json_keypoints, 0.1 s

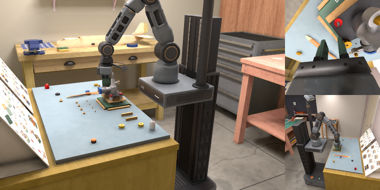R 398 -37 97, 0 0 -100, 44 90 0, 30. Base. Camera 850 1286 550, -42 -84 -34, -90 44 2
{"arm": {"points": [398.0, -36.8, 216.9, 387.3, -59.8, 97.0, 409.0, -14.9, 96.8]}, "base": [0.0, 0.0, 0.000]}

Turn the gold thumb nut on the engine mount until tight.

{"arm": {"points": [385.1, -31.0, 216.8, 373.8, -53.9, 96.9, 395.8, -8.1, 96.8]}, "base": [0.0, 0.0, 0.001]}
